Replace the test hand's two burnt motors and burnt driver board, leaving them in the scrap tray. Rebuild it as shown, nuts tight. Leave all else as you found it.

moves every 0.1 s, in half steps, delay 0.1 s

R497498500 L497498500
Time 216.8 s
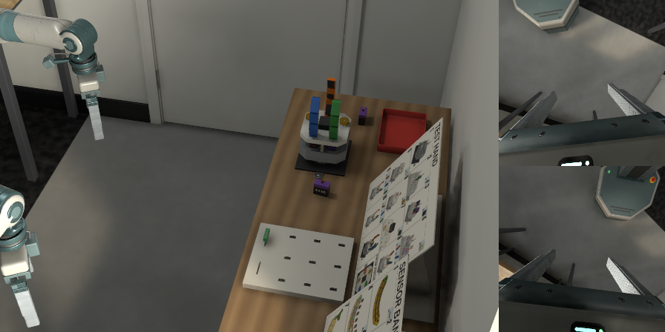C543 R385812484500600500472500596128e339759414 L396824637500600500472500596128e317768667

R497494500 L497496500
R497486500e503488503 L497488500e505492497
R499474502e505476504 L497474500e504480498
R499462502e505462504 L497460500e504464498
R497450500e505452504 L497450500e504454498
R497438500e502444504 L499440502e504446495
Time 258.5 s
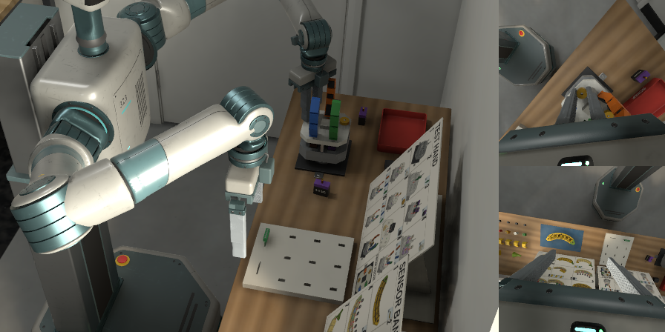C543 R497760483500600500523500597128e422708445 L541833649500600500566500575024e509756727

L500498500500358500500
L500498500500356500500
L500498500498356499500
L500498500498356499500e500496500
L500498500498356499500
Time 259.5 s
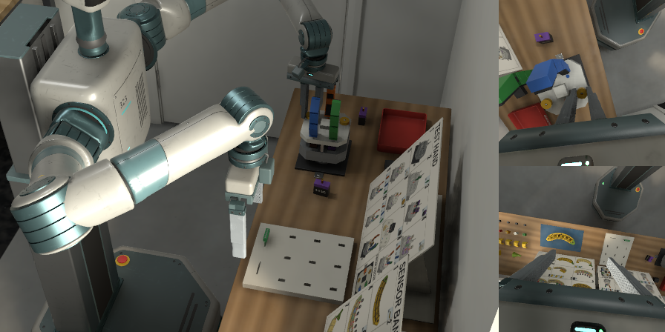C543 R497760483500600500523500597128e422708445 L541833649500600500403500524024e509757727

hold
L499498502500494500500
hold
hold
hold
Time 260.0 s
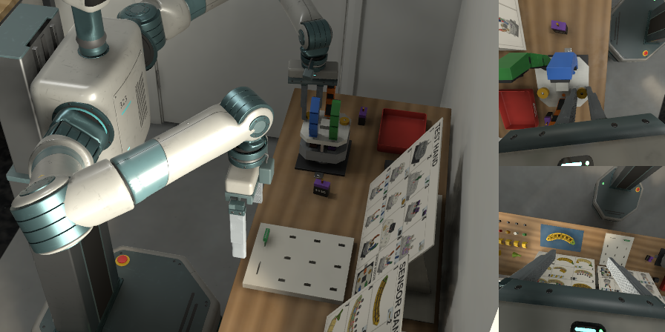C543 R497760483500600500523500597128e422708445 L541833649500600500401500510024e509757727

L499498502500512500510e503494497
L499498502500528500508
L497498500500566500500
L497498500500602500500
L498498499501628498500e504500495
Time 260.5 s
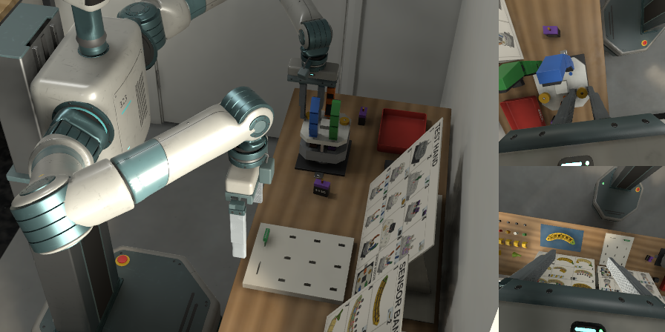C543 R497760483500600500523500597128e422708444 L541832649500600500409500541032e509756727

L498498499501640498500
L498498499500642500500e504496495
L497498500500644500500
L499498502500642500500
L499498502500644500500e501496498
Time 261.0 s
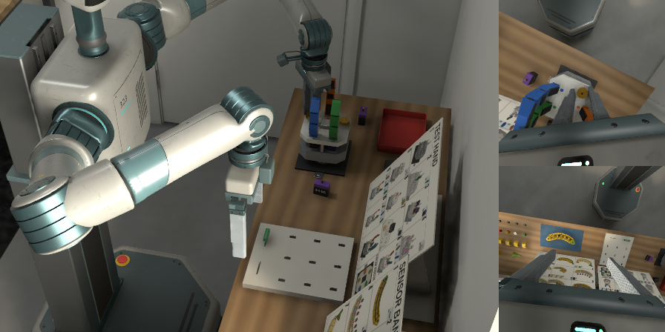C543 R497760483500600500523500597128e422708445 L541832649500600500487500599032e509756727

L499498502500644500500
L499498502500644500500
L497498500501642498500
L497498500501642498500e504496495
L497498500501642498500
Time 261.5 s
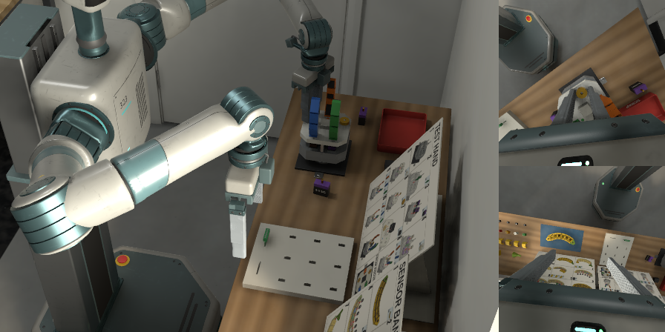C543 R497760483500600500523500597128e422708445 L541832649500600500579500561032e509756728

L499498502500644500500
L499500502500644500500
L499500502500644500500e503502497
L497498500501642498500
L498498499501642498500
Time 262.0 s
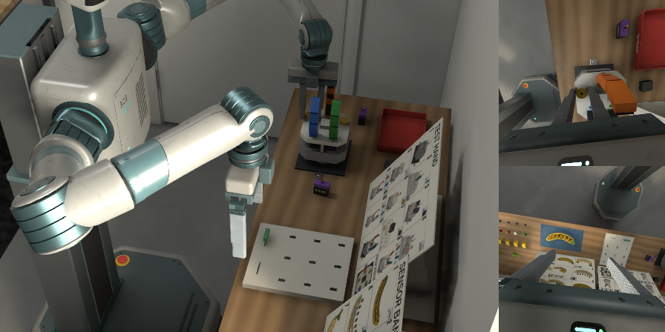C543 R497760483500600500523500597128e422708444 L541832649500600500593500463032e509756727

L498498499501644498500e504498495
L498498499500644500500
L499498502500644500500
L499498502500642500500e501500498
L499498502500642500500
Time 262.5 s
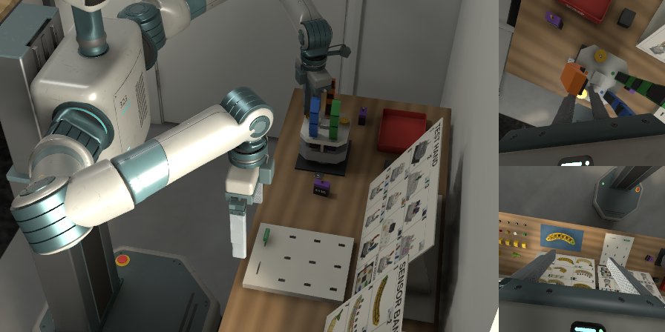C543 R497760483500600500523500597128e422708445 L541832649500600500515500401032e509756727

L497498500500642500500
L497498500500642500500e501496498
L497498500500634500500
L500498500500594500500
L497498500500552500500
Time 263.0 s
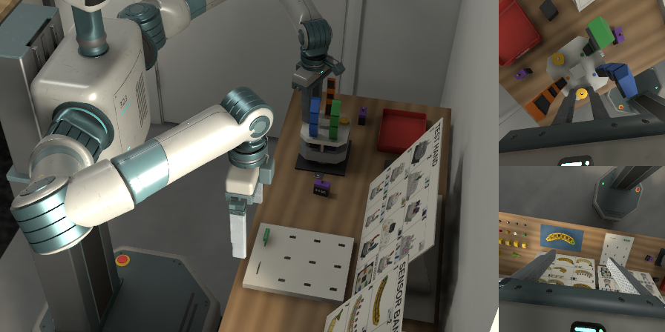C543 R497761483500600500523500597128e422708445 L541832649500600500428500431032e509756727

hold
hold
hold
hold
L500498500500496500468
L500498500500486500500
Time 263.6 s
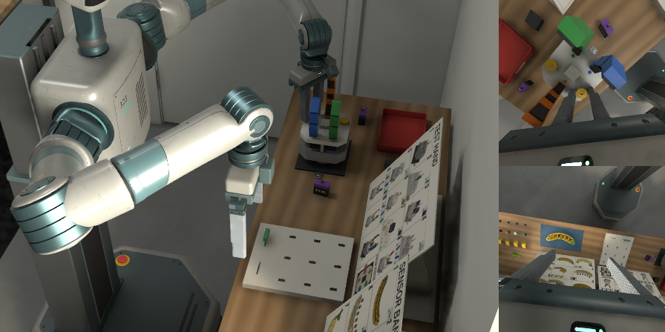C543 R497760483500600500523500597128e422708445 L541832649500600500422500437029e509756727

L498498499500448500500
L500498500500406500500
L500498500498374499500e500496500
L499498502498362499500
L499498502500358500500
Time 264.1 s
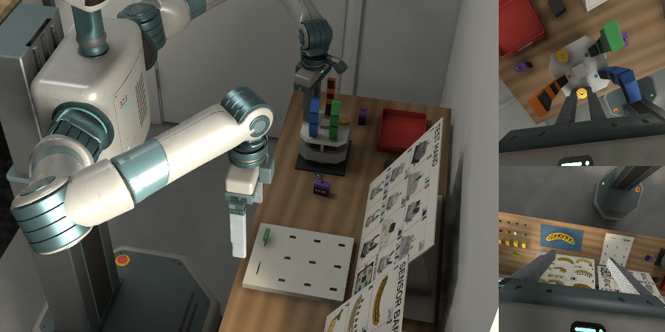C543 R497760483500600500523500597128e422708445 L541832649500600500465500406024e509756727

L498498499500356500500
L498498499500356500500e504498495
L498498499500356500500
L498498499500358500500
L498498499500356500500
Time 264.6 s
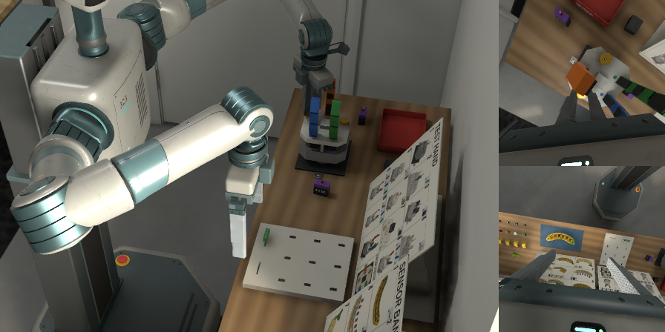C543 R497760483500600500523500597128e422708445 L541832649500600500563500423024e509756727

L498498499498356499500e501502498
L498498499498356499500
L498498499500358500500
L498498499500358500500e504498495
L498498499500356500500
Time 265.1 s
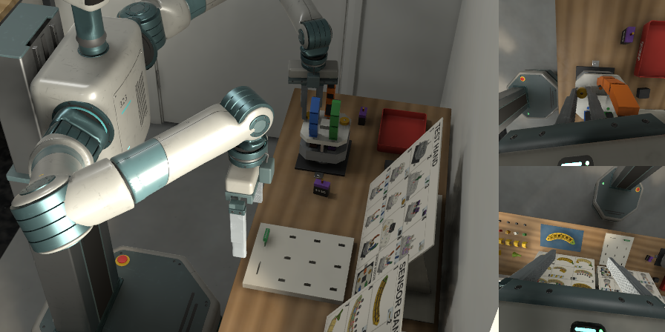C543 R497760483500600500523500597128e422708444 L541832649500600500599500515024e509756727

L500500500498356499500
L500500500498356499500e500502500
L500498500500358500500
L500500500500356500500
L500500500500356500500e503496497
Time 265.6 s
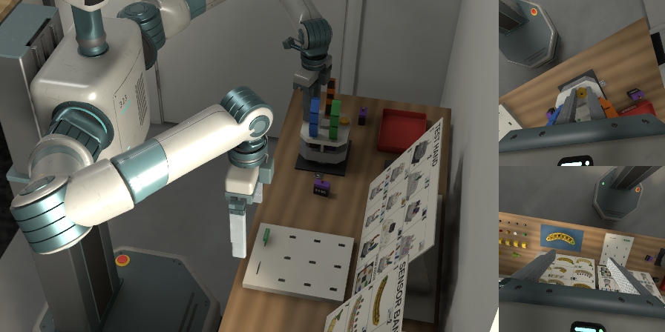C543 R497760483500600500523500597128e422708444 L541832649500600500537500593024e509756727

L500500500498356499500
L500498500498358499500
L500498500500358500500
L497496500500362500500
L497496500500390500500e503496497
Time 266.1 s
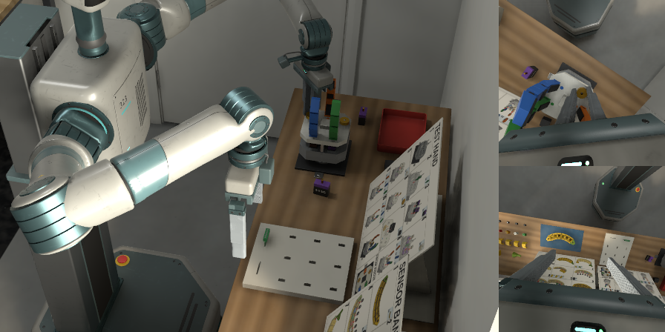C543 R497760483500600500523500597128e422708445 L541832649500600500439500579024e509756727

L497494500498424499500
L499496502498458499500
hold
hold
hold
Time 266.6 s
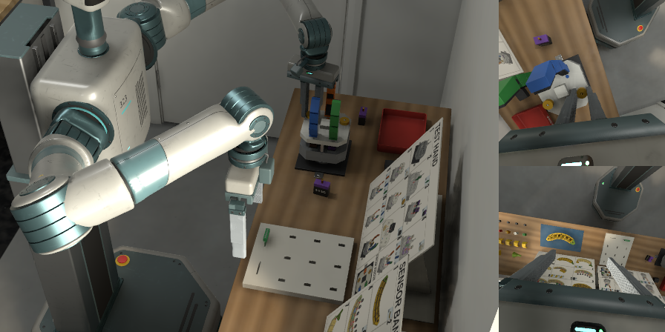C543 R497760483500600500523500597128e422708444 L541832649500600499411500545024e508756728

hold
L497482500
L494466498500504500500
L475460492500518500500
L452466483500536500500
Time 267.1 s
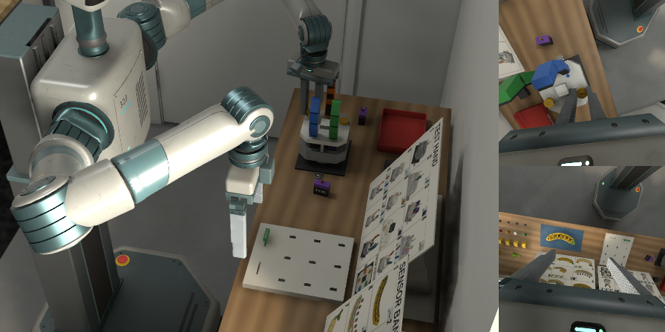C543 R497760483500600500523500597128e422708444 L540828649500600499412501547024e508754728

L422476468503560500500
L403484454502578501500
L395492438502588501500e534486463
L402498427500590503500
L424504417499586502500
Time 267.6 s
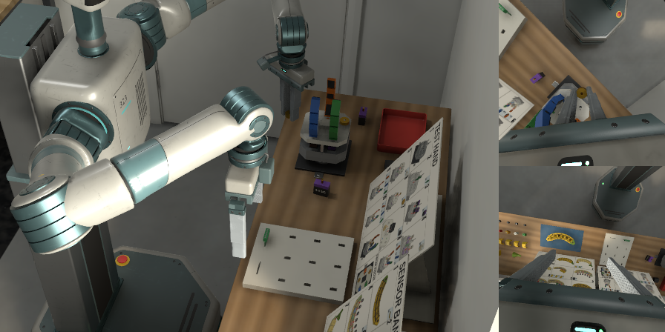C543 R497761483500600500523500597128e422708445 L522825639501600500448500585024e513752723

L451506409499580502500
L487512400500580500500
L517516394500584500500
L542524391500588500500
L558530394500590500500e553516398
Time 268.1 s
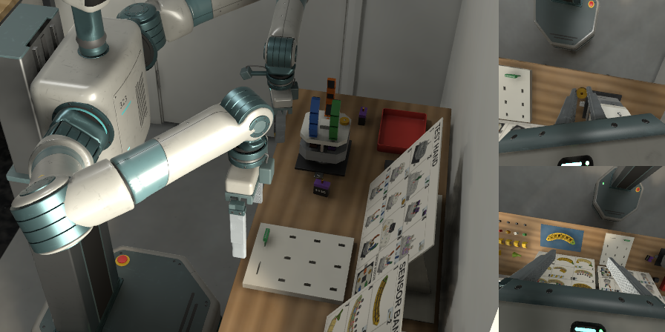C543 R497761483500600500523500597128e422708445 L520828618500600500506500600024e527753702

L568538398498590499500e544520401
L571546403498588499500
L566558407498586499500
L558568410498580499500
L545584415497570497500
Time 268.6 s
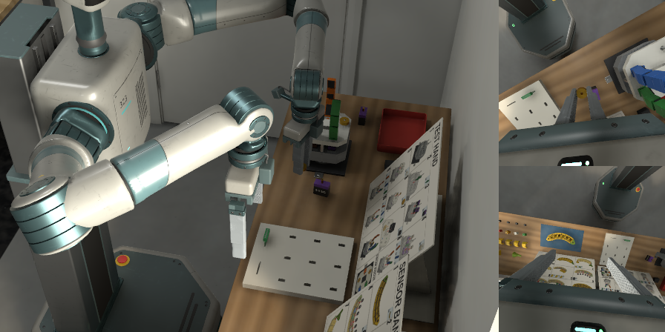C543 R497761483500600500523500597128e422708444 L534838597499600501564500576024e535759681

L531594426497560497500
L518598447498542496500e509556440
L509592468498528496500
L502570486
L498548496
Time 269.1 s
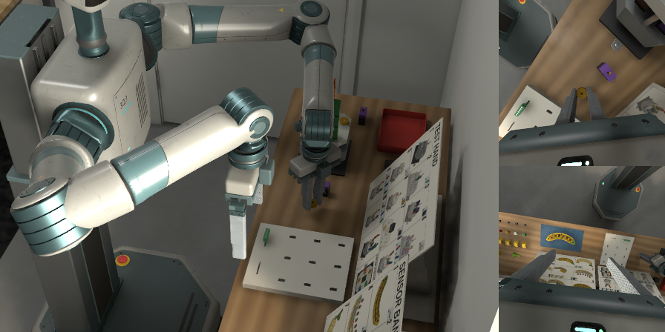C543 R497761483500600500523500597128e422708444 L539858586500600500584500554024e537770669

L500524500
L499510502500500500500
L500502503
hold
hold
hold
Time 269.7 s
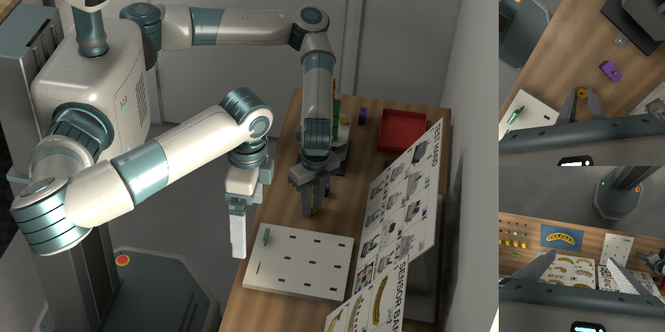C543 R497761483500600500523500597128e422708445 L539861586500600500585500553024e537772668

L499500502500500500510
L499500502500500500508
hold
hold
L499494502
L500472503
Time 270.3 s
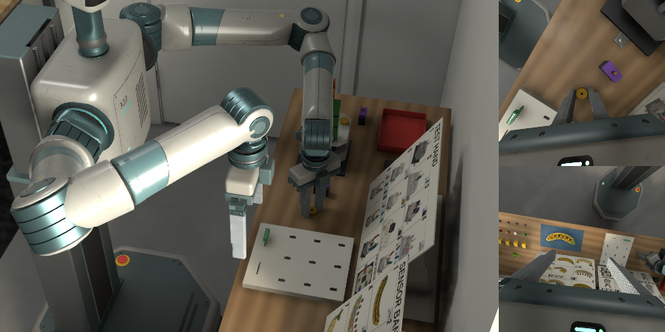C543 R497761483500600500523500597128e422708445 L539861586500600500585500553032e537772668

L502446507500504500500
L513418516500514500500
L524400528500530500500
L545396543500548500500e495434543
Re504496501 L563404556500566500500e491438550
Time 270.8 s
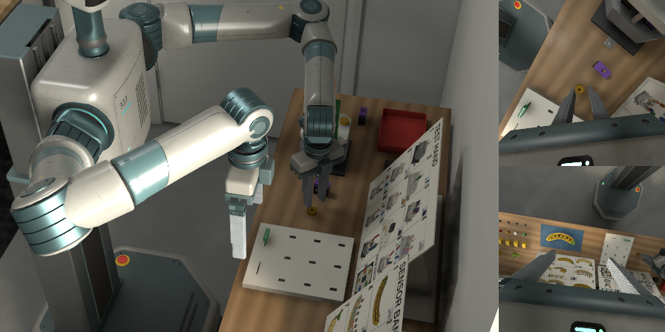C543 R497761483500600500523500597128e422708444 L541847588500600500590500544032e537762673

L581418566500580500500e488448555
L588432572500590500500
L593444579500596500500
L594454587500600500500
L585466598501602498500
